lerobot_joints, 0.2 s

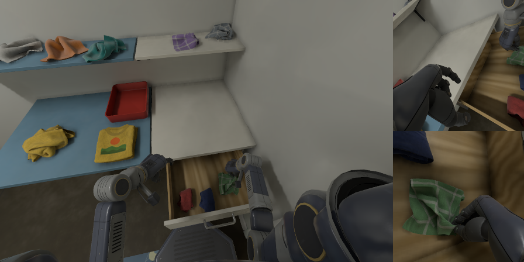R joints 19 0 -2 77 12 -64 -73, 383 -287 610, -12 -37 -92, 64 68 -36, 0, tips 12 46 124, 21 53 126, 1 52 127, -12 47 121, -28 49 109. L joints 6 -14 -13 123 23 -70 -35, 370 69 843, 14 -11 -98, -76 63 -18, 42, tips 12 -8 125, 21 -88 125, 6 -44 68, -10 -41 61, -21 -40 55. Torso joints 571. Base. Head -10 52. Camera 106 -22 1426, 61 -10 -79, -17 -98 -1
{"right_j1.pos": 19.1, "right_j2.pos": 0.3, "right_j3.pos": -2.0, "right_j4.pos": 77.2, "right_j5.pos": 12.2, "right_j6.pos": -63.8, "right_j7.pos": -72.9, "right_grip.pos": 0, "right_thumb_x.pos": 11.8, "right_thumb_y.pos": 46.2, "right_thumb_z.pos": 123.6, "right_index_x.pos": 21.2, "right_index_y.pos": 52.9, "right_index_z.pos": 126.3, "right_middle_x.pos": 0.8, "right_middle_y.pos": 52.1, "right_middle_z.pos": 126.8, "right_ring_x.pos": -12.0, "right_ring_y.pos": 47.1, "right_ring_z.pos": 121.0, "right_little_x.pos": -27.8, "right_little_y.pos": 49.0, "right_little_z.pos": 108.8, "left_j1.pos": 6.2, "left_j2.pos": -13.7, "left_j3.pos": -12.8, "left_j4.pos": 123.4, "left_j5.pos": 23.3, "left_j6.pos": -70.3, "left_j7.pos": -34.5, "left_grip.pos": 44, "left_thumb_x.pos": 11.9, "left_thumb_y.pos": -8.4, "left_thumb_z.pos": 124.5, "left_index_x.pos": 21.0, "left_index_y.pos": -87.6, "left_index_z.pos": 125.3, "left_middle_x.pos": 6.4, "left_middle_y.pos": -43.7, "left_middle_z.pos": 68.2, "left_ring_x.pos": -10.0, "left_ring_y.pos": -41.1, "left_ring_z.pos": 61.0, "left_little_x.pos": -21.4, "left_little_y.pos": -39.8, "left_little_z.pos": 55.4, "t1.pos": 570.8, "forward.pos": 0.0, "left.pos": 0.0, "turn_left.pos": 0.0, "pan.pos": -10.0, "tilt.pos": 51.9}

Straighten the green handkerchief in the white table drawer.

{"right_j1.pos": 19.1, "right_j2.pos": 1.1, "right_j3.pos": -2.0, "right_j4.pos": 76.2, "right_j5.pos": 12.5, "right_j6.pos": -63.9, "right_j7.pos": -73.6, "right_grip.pos": 0, "right_thumb_x.pos": 21.1, "right_thumb_y.pos": 84.1, "right_thumb_z.pos": 100.2, "right_index_x.pos": 19.1, "right_index_y.pos": 28.3, "right_index_z.pos": 113.1, "right_middle_x.pos": 5.4, "right_middle_y.pos": 37.5, "right_middle_z.pos": 118.5, "right_ring_x.pos": -12.0, "right_ring_y.pos": 47.3, "right_ring_z.pos": 121.1, "right_little_x.pos": -27.8, "right_little_y.pos": 49.4, "right_little_z.pos": 108.8, "left_j1.pos": 6.2, "left_j2.pos": -13.7, "left_j3.pos": -12.8, "left_j4.pos": 123.3, "left_j5.pos": 23.3, "left_j6.pos": -70.3, "left_j7.pos": -34.5, "left_grip.pos": 44, "left_thumb_x.pos": 11.5, "left_thumb_y.pos": -8.5, "left_thumb_z.pos": 124.5, "left_index_x.pos": 21.1, "left_index_y.pos": -87.8, "left_index_z.pos": 125.3, "left_middle_x.pos": 6.4, "left_middle_y.pos": -43.7, "left_middle_z.pos": 68.3, "left_ring_x.pos": -10.5, "left_ring_y.pos": -41.3, "left_ring_z.pos": 61.1, "left_little_x.pos": -21.0, "left_little_y.pos": -39.8, "left_little_z.pos": 55.5, "t1.pos": 570.8, "forward.pos": -0.1, "left.pos": 0.0, "turn_left.pos": 0.0, "pan.pos": -10.0, "tilt.pos": 51.9}
